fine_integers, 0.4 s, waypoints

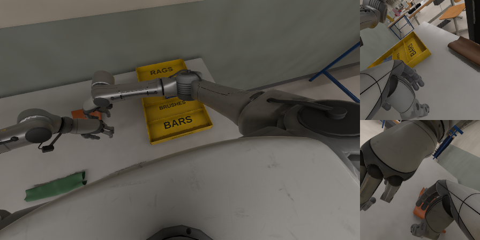R 518 285 893, 0 5 -100, -1 100 5, 41, tips 14 22 134, 25 80 135, 7 80 135, -11 43 71. L 406 283 892, 1 5 -100, -2 100 5, 41, tips 14 -22 134, 25 -79 135, 7 -79 135, -11 -44 71. Base. Camera 113 -15 1462, 41 -14 -90, -31 -95 0
51827,28486,89279,-175,31377,716,4123,1390,2216,13417,2528,7961,13530,677,7958,13510,-1068,4344,7145,40648,28264,89207,-256,31322,735,4106,1388,-2194,13398,2528,-7924,13529,668,-7916,13534,-1060,-4352,7130,0,0,0

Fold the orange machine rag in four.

51414,29034,89184,-318,31363,828,4171,1371,2204,13416,2574,8039,13529,681,7975,13508,-1068,4345,7212,40302,28819,89080,-257,31369,794,4064,1375,-2220,13402,2524,-7914,13529,669,-7859,13492,-1060,-4353,7196,-4,-11,2
